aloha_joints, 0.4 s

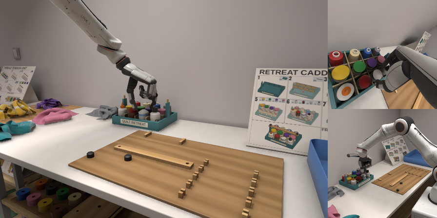R joints 3 42 82 -58 48 72, 778 -133 99, 0 1 -100, 54 -84 -1, 33, tips 21 29 177, 21 104 178, 9 63 97, -14 57 85, -31 57 77. Torso joints 511. Base. Camera -17 -573 298, 89 38 -23, 39 -92 -1
[0.059, 0.725, 1.440, -1.014, 0.844, 1.264, 0.24, 0.021, 0.029, 0.177, 0.021, 0.104, 0.178, 0.009, 0.063, 0.097, -0.014, 0.057, 0.085, -0.031, 0.057, 0.077, 0.511, 0.000, 0.000, 0.000]

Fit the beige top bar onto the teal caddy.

[0.099, 0.595, 1.563, -0.995, 0.823, 1.224, 0.28, 0.021, 0.026, 0.177, 0.021, 0.107, 0.178, 0.009, 0.062, 0.105, -0.014, 0.058, 0.091, -0.031, 0.056, 0.083, 0.511, 0.000, 0.000, 0.000]
